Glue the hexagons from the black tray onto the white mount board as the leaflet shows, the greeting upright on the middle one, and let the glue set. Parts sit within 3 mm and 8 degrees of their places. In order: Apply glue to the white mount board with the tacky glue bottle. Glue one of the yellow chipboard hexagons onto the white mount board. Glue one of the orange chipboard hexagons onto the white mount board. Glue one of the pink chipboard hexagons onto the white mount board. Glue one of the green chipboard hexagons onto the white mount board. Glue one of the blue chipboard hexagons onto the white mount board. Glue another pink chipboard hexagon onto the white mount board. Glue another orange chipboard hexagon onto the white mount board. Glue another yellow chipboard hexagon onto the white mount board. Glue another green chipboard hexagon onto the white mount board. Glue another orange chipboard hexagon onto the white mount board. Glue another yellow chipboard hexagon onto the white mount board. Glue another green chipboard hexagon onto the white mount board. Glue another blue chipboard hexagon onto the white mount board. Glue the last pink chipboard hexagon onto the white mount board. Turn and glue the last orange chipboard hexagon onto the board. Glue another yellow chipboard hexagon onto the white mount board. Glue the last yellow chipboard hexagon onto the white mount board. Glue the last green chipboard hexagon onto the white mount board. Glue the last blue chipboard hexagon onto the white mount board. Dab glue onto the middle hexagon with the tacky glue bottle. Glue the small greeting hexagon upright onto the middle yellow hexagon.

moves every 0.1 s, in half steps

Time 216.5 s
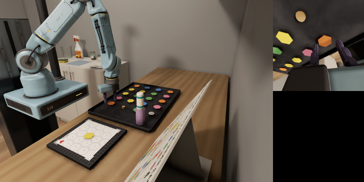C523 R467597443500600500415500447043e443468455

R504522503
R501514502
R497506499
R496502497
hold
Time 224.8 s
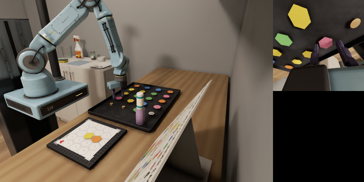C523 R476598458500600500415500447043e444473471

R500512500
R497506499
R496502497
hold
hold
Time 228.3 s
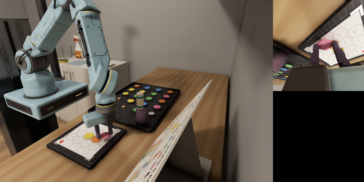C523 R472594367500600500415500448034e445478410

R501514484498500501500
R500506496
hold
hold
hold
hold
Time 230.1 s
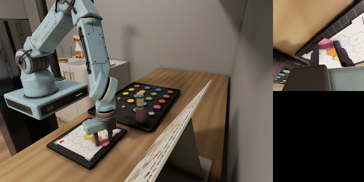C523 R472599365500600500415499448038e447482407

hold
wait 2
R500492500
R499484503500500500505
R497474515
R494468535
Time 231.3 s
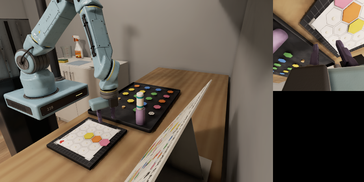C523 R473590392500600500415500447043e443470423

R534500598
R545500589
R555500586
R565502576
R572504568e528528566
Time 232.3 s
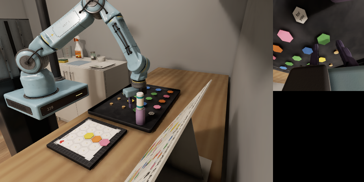C523 R501595424500600500416500447043e455481452

R505508502
hold
R500500500
hold
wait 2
R502512499
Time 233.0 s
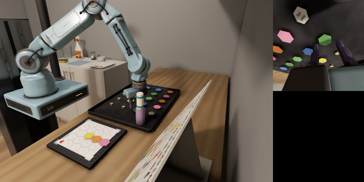C523 R501595424500600500416500447043e455482452

R503522501500502500500
R503522501
R500514500
R496506497
R496502497
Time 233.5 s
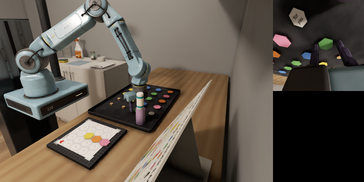C523 R501600424500600500415500447043e457485451

hold
hold
R500500500500500500489
hold
hold
hold
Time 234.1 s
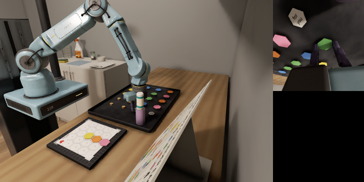C523 R501600424500600500415500447034e457485451

hold
R500500500500500500497
hold
hold
R500490500
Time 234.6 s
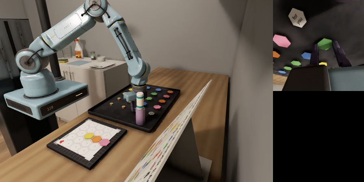C523 R501599424500600500415500447034e457485451

R497480499
R488470490
R474466477
R453468459
R434476444
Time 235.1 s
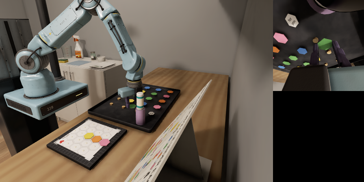C523 R494592418500600500415500447034e452478448

R425486436
R423494437
R423498437
R423500437
R425500436
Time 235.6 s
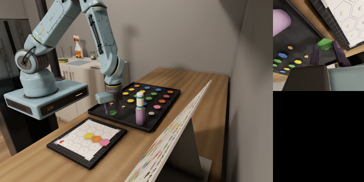C523 R475590402500600500415500447034e444469433

R422500435
R421502433
R423504437498502501500
R427508439
R435514446
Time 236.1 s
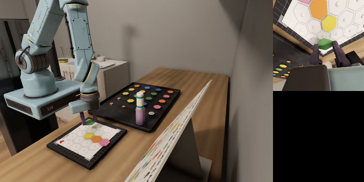C523 R453591383500600500415500448034e436466415

R453520459
R472522477
R488514490
R496506497
hold
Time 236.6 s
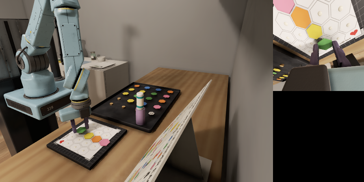C523 R447595379500600500415500448034e433468406

hold
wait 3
R500510500
R499520503
R499520503
R501512502
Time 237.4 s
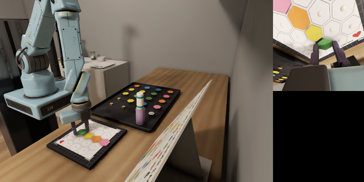C523 R447598379500600500415500448034e434470404

hold
R500502500
hold
hold
R499500498500500500504
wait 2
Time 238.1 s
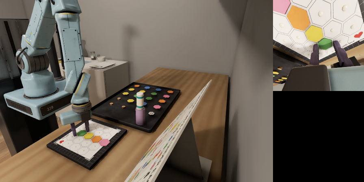C523 R447599379500600500415500448038e434470404

hold
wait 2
R500494500
R502484504500500500505
R512472514
R527466526
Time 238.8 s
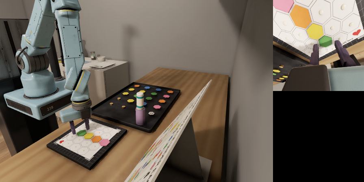C523 R448596379500600500415500448040e434468407

R549468546
R568476564502498499500
R576488575e537504582
R577496577e540510583
R576500575e533514575
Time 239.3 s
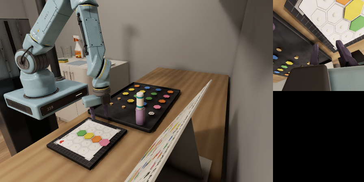C523 R464590395500600500415500447043e441467427

R577500572e529518571
R579500576e529520571
R577500577e527522567
R575500573
R576500575
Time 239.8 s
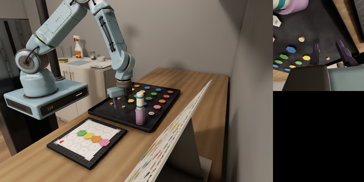C523 R484590415500600500415500447043e448472446

R579500576
R575504573
R572510571500498500500
R562514562
R547520545
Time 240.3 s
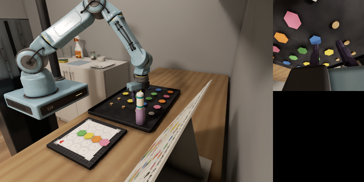C523 R504591435500600499415500447043e454482461

R531522529
R514516513
R504506503
hold
hold
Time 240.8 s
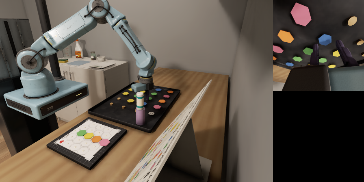C523 R510595440500600500415500447043e457486463

R500500500
hold
hold
R500512500
R502524499
R502524499
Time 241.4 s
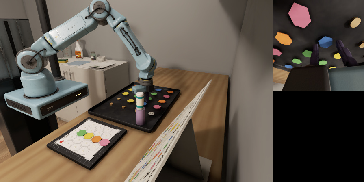C523 R510598440500600500415500447043e458488463

R500514500
R497506499
hold
hold
R500500500500502500489
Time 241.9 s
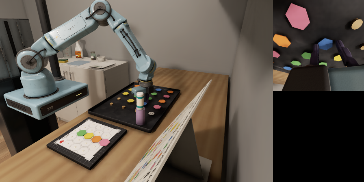C523 R510600440500600500415500447043e458489462

hold
hold
hold
hold
R500500500500500500497
hold
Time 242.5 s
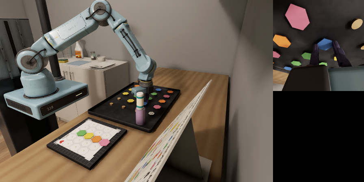C523 R510600440500600500415500448034e458489462

hold
R500490500
R497478499
R485468490
R469466476
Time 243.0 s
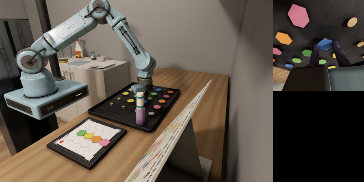C523 R509596439500600500415500447034e456486462

R444468455
R425474440
R416486431
R413494431
R413500431
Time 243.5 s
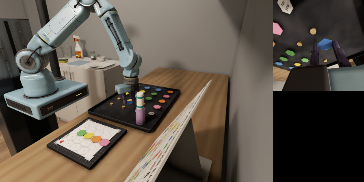C523 R492590425500600500415500447034e449473450

R412500429e476472442
R414500432
R411500430
R413500431
R413500431
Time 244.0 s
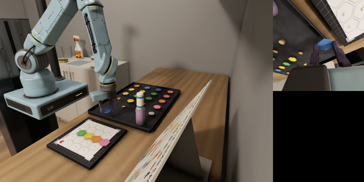C523 R466590404500600500415500447034e441466432

R414500432
R413502431
R418508435
R429514443
R448520457
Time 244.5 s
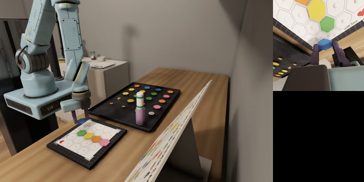C523 R445591388500600500415501447034e430463410

R467522472
R484516488499502503500
hold
R501502502
hold
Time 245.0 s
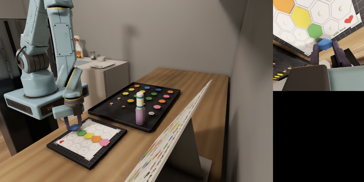C523 R439595383499600500415500448034e429465404

hold
hold
hold
R500510500
R499520503499498498500
R498518501
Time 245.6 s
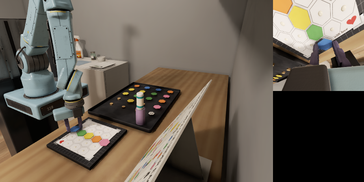C523 R439598384500600500415500447034e429467402

R498510501
R502506499
hold
R500500500
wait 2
R500500500500500500504
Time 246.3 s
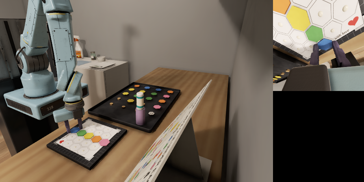C523 R439599384500600500415500447034e429468400

hold
hold
hold
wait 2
R500492500
R502482504500502500505
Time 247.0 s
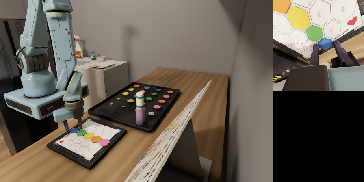C523 R439598384500600500415500447038e429468401

R512472514500508500500
R525466530500514500500
R546470553502522499500
R563478571502528499500
R577488577501530502500
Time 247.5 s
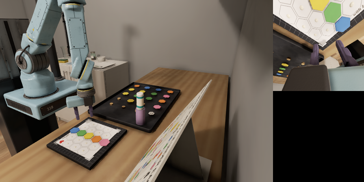C523 R448591394501600500408501462043e433463418

R583494576501532502500
R588498571500532500500
R589500566500530500500
R594500561502530499500
R596502553502532499500
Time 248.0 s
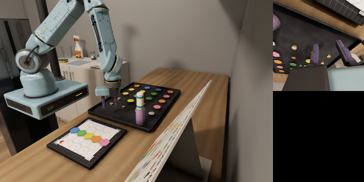C523 R475590414500600500400500494043e445469445

R600500547500532500500
R602500543500530500500e535552570
R605500535499530498500
R605500528501530497500
R606502521502530499500
